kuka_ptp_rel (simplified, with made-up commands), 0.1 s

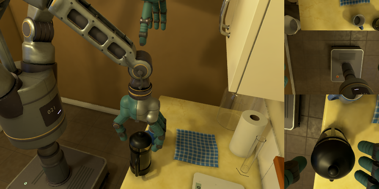R joints -17 45 -13 91 -15 48 8, 733 -114 210, 0 -1 -100, 98 17 0, 114, tips 0 -70 231, 37 68 234, 0 73 235, -37 66 234. L joints -15 18 -10 84 -17 80 99, 661 257 545, 0 0 -100, 0 -100 0, 202, tips 0 120 232, 37 -117 234, 0 -117 234, -37 -117 234. Torso joints 260. Camera 915 -652 855, -25 77 -59, 95 31 1

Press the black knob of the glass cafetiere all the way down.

R: PTP_REL {A1 0.03, A2 0.14, A3 0.00, A4 -0.04, A5 0.00, A6 -0.08, A7 0.01}
R: GRIP(111.5)
